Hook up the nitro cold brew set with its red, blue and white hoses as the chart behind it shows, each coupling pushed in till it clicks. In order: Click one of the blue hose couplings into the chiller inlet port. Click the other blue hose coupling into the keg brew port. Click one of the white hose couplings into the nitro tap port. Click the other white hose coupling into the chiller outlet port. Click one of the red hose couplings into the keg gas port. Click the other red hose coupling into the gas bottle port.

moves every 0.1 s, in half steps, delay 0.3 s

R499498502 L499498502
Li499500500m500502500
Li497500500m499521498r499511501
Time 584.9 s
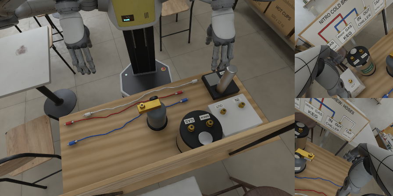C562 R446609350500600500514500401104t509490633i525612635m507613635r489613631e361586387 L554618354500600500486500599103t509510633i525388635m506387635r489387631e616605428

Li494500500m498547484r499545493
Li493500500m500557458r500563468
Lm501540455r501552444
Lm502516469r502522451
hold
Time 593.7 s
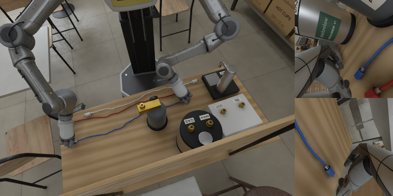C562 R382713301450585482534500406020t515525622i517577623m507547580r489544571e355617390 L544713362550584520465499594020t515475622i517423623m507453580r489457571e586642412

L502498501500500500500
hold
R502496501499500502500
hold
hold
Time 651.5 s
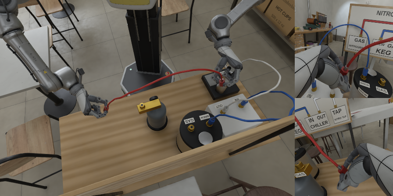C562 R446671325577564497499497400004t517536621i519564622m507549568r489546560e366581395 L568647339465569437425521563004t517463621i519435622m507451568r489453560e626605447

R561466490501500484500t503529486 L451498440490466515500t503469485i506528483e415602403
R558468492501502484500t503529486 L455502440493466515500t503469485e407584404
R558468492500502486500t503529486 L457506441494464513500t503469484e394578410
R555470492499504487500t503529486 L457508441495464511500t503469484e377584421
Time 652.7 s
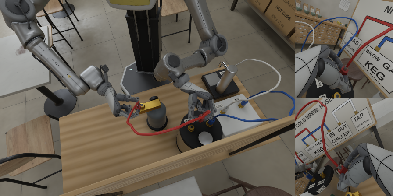C562 R486651317592539495495500400004t517536621i519564622m507549568r489546560e382588387 L543647301501553415400501499004t517463621i519435622m507451568r489453560e572657399

Rt503529486 Lt503469484
Rt503529486 Lt503469484
Rt503529486 Lt503469484
R500496507t503529486 L498496503t503469484
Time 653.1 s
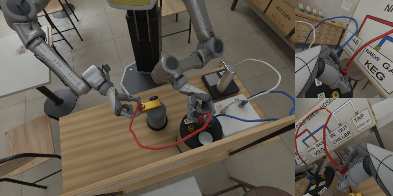C562 R487650316592538494494500400004t517536621i519564622m507549568r489546560e383588387 L542647300502553415400500498004t518463621i519435622m507451568r489453560e570657399

R499496509t503529486 Lt503469484
Rt503529486 Lt503469484
Rt503529486 L498496503t503469484
Rt503529486 Lt503469484
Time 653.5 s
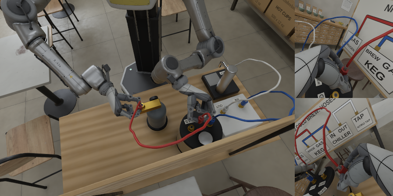C562 R487650317592538494494500400004t517536621i519564622m507549568r489546560e383588387 L542647300502553415400500498004t518463621i519435622m507451568r489453560e570657399

Rt503529486 Lt503469484
Rt503529486 Lt503469484
Rt503529486 Lt503469484
Rt503529486 Lt503470484
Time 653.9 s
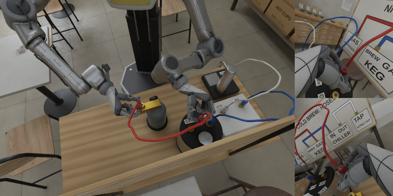C562 R487650317592538494494500400004t517536621i519564622m507549568r489546560e383588387 L542647300502553415400500498004t518463621i519435622m507451568r489453560e570657399

Rt503529486 Lt503470484
Rt503529486 Lt503470484
Rt503529486 Lt503470485i506529482
Rt503529486 Lt503470485
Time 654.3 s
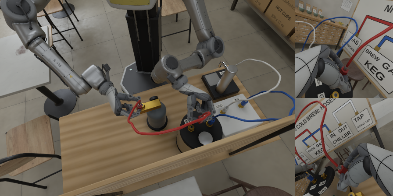C562 R487650317592538494494500400004t517536621i519564622m507549568r489546560e383588387 L542647300502553415400500498004t518463621i519435622m507451568r489453560e570657399

Rt503529486 Lt503470485
Rt503529486 Lt503470484
Rt503529486 Lt503470484
R500498512501500498500t503529486 L493502503502500501500t503470484
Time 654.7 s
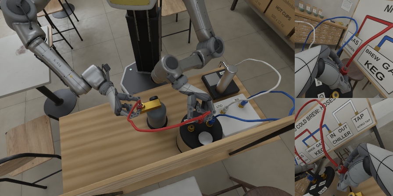C562 R487650317592538494494500400004t517536621i519564622m507549568r489546560e383588387 L542647300502553415400500498003t518463621i519435622m507451568r489453560e570657399

R503502528505502492500t503529486 L484514499505498503500t503470485e465516499
R505506544508502488500t503529486 L476528496508498503500t503470485e445528500
R504510545508502488500t503529486 L473536497511498502500t503470485e440532504
R504512538506502490500t503529486 L478536498508498503500t503470484e451526506
R504514524t503529486 L488528500t503470484e472516506
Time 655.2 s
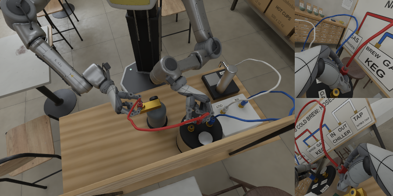C562 R488651320594535494493503400004t517536621i519564622m507549568r489546560e382589387 L540649300502556417400499497003t518463621i519435622m507451568r489453560e567659399

R502516511t503529486 L498522503500500500500t503470484
R502518504t503529486 L501516503t503470485
R501514503t503529486 L499514502t503470485
R498514503t503529486 L499514502t503470485
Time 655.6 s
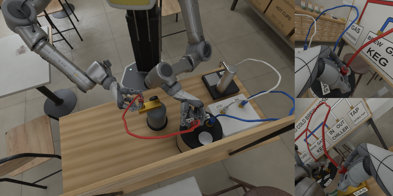C562 R489654326595530494492507401004t517536621i519564622m507549568r489546560e380591388 L537657299502559420400498496003t518463621i519435622m507451568r489453560e558664400

R498512503t503529486 L498510503t503470485
R500508504t503529486 L498508503t503470485
Rt503529486 Lt504470485
Rt503529486 Lt504470485
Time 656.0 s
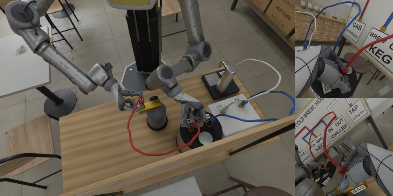C562 R489657326595530494492506401004t517536621i519564622m507549568r489546560e381595388 L537660299502559419400498496003t518463621i519434622m507451568r489453560e558665402

Rt503529486 Lt504470485
Rt503529486 Lt504470485
R498508503t503529486 L496506502t504470485
R498516503t503529486 L496514502t504470485
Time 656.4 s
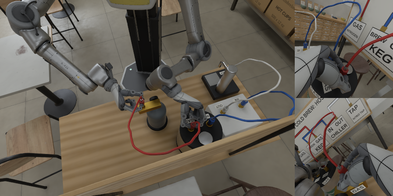C562 R489657326595530494492506401004t517536621i519564622m507549568r489546560e381595388 L537660299502559419400498496003t518463621i519434622m507451568r489453560e558666402

R500522504t503529486 L497524501t504470485
R500526504t503529486 L496526502t504470485
R500532504t503529487 L499530502t503470485
R501534503t503529486i505472482 L498534499t503470486
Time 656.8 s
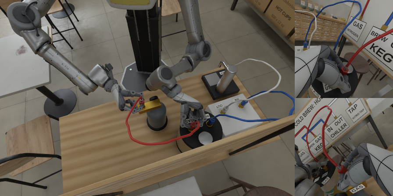C562 R489658326595529494492506401004t517536621i520564622m507549568r489546560e381596388 L537661299502559419400498496003t518463621i519434622m507451568r489453560e558666402

R501534503t503529486 L498530499t503470486
Rt503529487 Lt503470486
Rt503529487 Lt503471486
Rt503529487 Lt503470486
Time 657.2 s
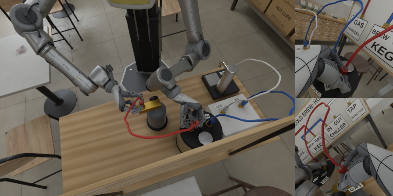C562 R489660326596529494492505400004t518537620i520564622m507549568r489546560e381599388 L537663299502558419400498496003t518462620i520434622m507451568r489453560e557667403

Rt503529487 Lt503471487
Rt503529487 Lt503471487
Rt503529487 Lt503471487
Rt503529487 Lt503471487
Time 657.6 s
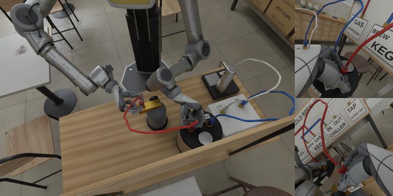C562 R489660326595529494492506400003t518537620i520564622m507549568r489546560e382599388 L537663299502558419400498496003t518462620i520434622m507451568r489453560e557667403

R502522504t502520493i503481490 L500522500t502480493i503521490
R502508504t500505499i500495498 L500508500t500495499i500506498
R502498504t500499500i501500500 L498498499t500501500i500500501e502494494
R502498504i501500500 L497496501i501500500
L499496502t500501500i501500499
Rt500501500i500501500 Li500500499
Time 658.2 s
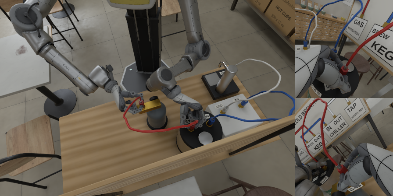C562 R489660326595530494492506401005t517535621i519565622m507549568r489546560e381599388 L537663299502559419400498496005t518463620i519433623m507451568r489453560e557667403

Rt500498500i500503500 Lt500503500i500498499
R500496504t500497500i500503500 Li500498500
Ri500503500 Li500498500
Ri499503500m500499504r500499503 Lt500502500m500501502r500501502
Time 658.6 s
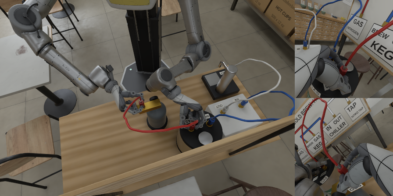C562 R489660326595530495492507401008t517534621i520567622m507549568r489546560e381598388 L537663299502559420400498496007t517465620i519431623m507451568r489453560e558666403

R497498505t499497501i498504501m500499506r500499506 L498496506t499504501i498497500m500502507r500503506
R490496505t499495501i498506501m500500506r500499506 L500492514t499507502i498495501m500502508r500503507
R480492506t499495501m500500507r500499506 L500486526m500501508r500502507
R470490507m499500506r500499505 L499480538i499497501m500500505r500501505e492516516
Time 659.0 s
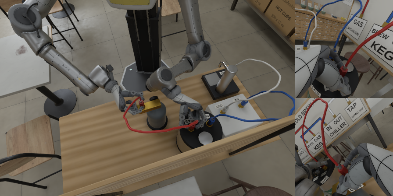C562 R489660326595530495492507401012t517531621i519571622m507548570r489546562e381598388 L537663299502559419400498496011t517468620i519429623m507452569r489454561e558666403

R462488507r500499504 L500474552m500500503e477528528
R452488507m500500502 L503468569t500501500e460540543
R446486510 L505464581m500500501r500500501e446546554
R443488511 L506464587e434546558
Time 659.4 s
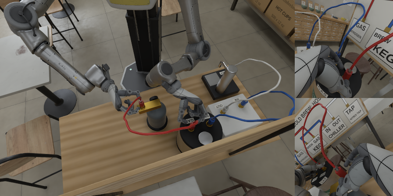C562 R484659326595530494492507401020t516526622i517576623m507547579r489544570e378596389 L537660305501559419400498496019t516474622i517424624m507453579r489457570e558668405

R446488510 L506466587e437540554
R447488509 L506468587e462526544
R450488508 L506470583e488516533
R460490507 L506472573e485512526
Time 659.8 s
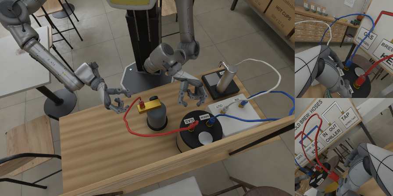C562 R473656328595530494492507401020t516525622i517576623m507547580r489544571e369593393 L538652322501559420400497497020t515475622i517424624m507453580r489457571e548677416

R469494508 L505478558e469514525
R477496506 L503484543e474510519
R485498505 L503490528
R493498503 L502494516
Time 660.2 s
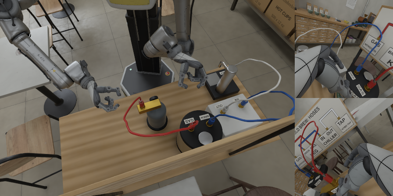C562 R463654329595530494492506401020t516525622i517576623m507547580r489544571e363589397 L540646338501559419400498497020t515475622i517424624m507453580r489457571e543682425

R499498502
hold
hold
hold
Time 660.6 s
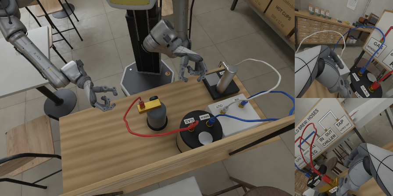C562 R460654329595530494492507401020t516525622i517576623m507547580r489544571e361587398 L540645343502559419400498496020t515475622i517424624m507453580r489457571e540683428

hold
R502498501 L502500501
hold
hold
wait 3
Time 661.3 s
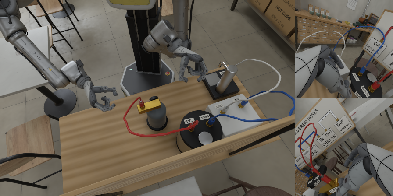C562 R460654329595530495492507401020t516525622i517576623m507547580r489544571e361587398 L540645343502559419400498496020t515475622i517424624m507453580r489457571e540683428

hold
hold
hold
hold
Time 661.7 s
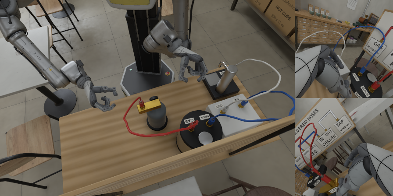C562 R460654329595530495492507401020t516525622i517576623m507547580r489544571e361587398 L540645343502559419400498496020t515475622i517424624m507453580r489457571e540683428

hold
hold
hold
hold
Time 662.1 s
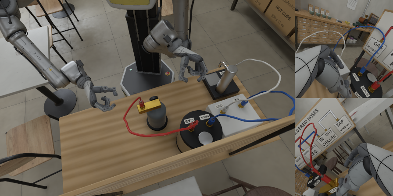C562 R460654329595530495492507401020t516525622i517576623m507547580r489544571e361587398 L540645343502559419400498496020t515475622i517424624m507453580r489457571e540683428

done
